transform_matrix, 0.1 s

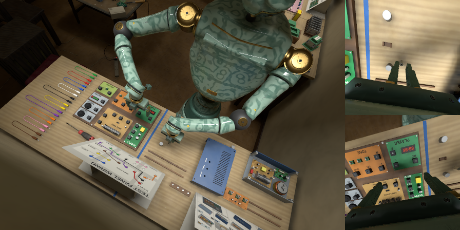R 394 -314 130, 0 1 -100, 0 100 1, 110. L 433 -82 65, -2 1 -100, 6 100 0, 19. Base. Camera 767 -8 1034, -43 -13 -89, -46 88 10
right matrix: -1.000 -0.004 0.002 0.394 -0.004 1.000 0.007 -0.314 -0.002 0.007 -1.000 0.130; gripper: 0.110
left matrix: -0.998 0.059 -0.018 0.433 0.059 0.998 0.005 -0.082 0.018 0.004 -1.000 0.065; gripper: 0.019
base: 0.000 0.000 0.000

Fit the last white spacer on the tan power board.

right matrix: -1.000 -0.004 0.003 0.394 -0.004 1.000 0.007 -0.313 -0.003 0.007 -1.000 0.130
left matrix: -0.998 0.060 -0.008 0.434 0.060 0.998 -0.003 -0.086 0.008 -0.003 -1.000 0.046
